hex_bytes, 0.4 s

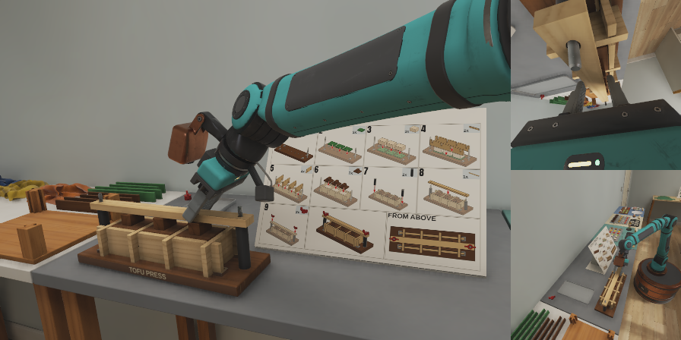R -121 214 661, -59 75 29, -45 -1 -89, 40. Base. Camera 1185, -2 22 98, 100 7 0

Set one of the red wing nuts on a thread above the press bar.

72775B5A1800800800A30800800800
